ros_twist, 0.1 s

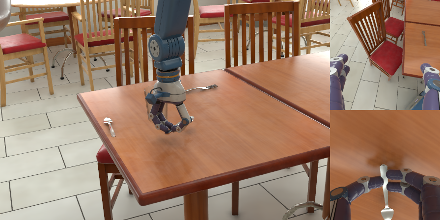R 365 -408 782, -1 -1 -100, 22 98 -1, 3, tips 0 -11 128, 12 10 130, -12 9 130. L 638 233 1112, 61 -45 -65, -61 -79 -1, 126, tips 0 75 145, 12 -74 147, -12 -74 147. Camera -619 -856 1289, 84 39 -38, 41 -91 -5

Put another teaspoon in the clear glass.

right_twist: {linear: {x: -0.062, y: -0.052, z: 0.141}, angular: {x: -0.68, y: 0.51, z: 1.03}}
right_gripper: {position: 0.000}
right_thumb: {thumb_x: 0.000, thumb_y: 0.000, thumb_z: 0.000}
right_index: {index_x: 0.000, index_y: 0.000, index_z: 0.000}
right_middle: {middle_x: 0.000, middle_y: 0.000, middle_z: 0.000}
left_twist: {linear: {x: 0.000, y: 0.000, z: 0.000}, angular: {x: 0.00, y: 0.00, z: 0.00}}
left_gripper: {position: 0.126}
left_thumb: {thumb_x: 0.000, thumb_y: 0.000, thumb_z: 0.000}
left_index: {index_x: 0.000, index_y: 0.000, index_z: 0.000}
left_middle: {middle_x: 0.000, middle_y: 0.000, middle_z: 0.000}
